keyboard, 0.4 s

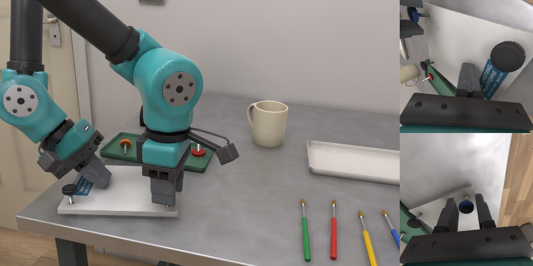R -42 345 525, -1 100 0, -23 0 -97, 33. L -167 361 585, 65 76 -1, -76 65 0, 0. Camera 396, 1 41 91, 100 -3 0

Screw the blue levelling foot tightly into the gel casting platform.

R> q3 x17
